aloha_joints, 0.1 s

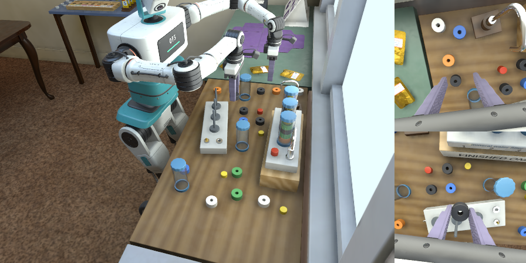R joints 97 7 -91 93 -84 90 -100, 402 40 188, 1 0 -100, 9 -100 0, 40. L joints 98 60 -105 95 -86 82 -134, 478 348 129, 0 0 -100, 20 -98 0, 64. Torso joints 346. Base. Camera 795 -985 946, -38 65 -66, 89 45 -7
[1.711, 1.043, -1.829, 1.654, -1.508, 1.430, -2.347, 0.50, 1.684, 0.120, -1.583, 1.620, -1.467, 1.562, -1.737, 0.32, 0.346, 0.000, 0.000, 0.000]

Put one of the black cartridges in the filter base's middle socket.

[1.618, 1.018, -1.845, 1.530, -1.536, 1.340, -2.396, 0.50, 1.687, 0.144, -1.572, 1.804, -1.453, 1.557, -1.577, 0.24, 0.347, 0.000, 0.000, 0.000]
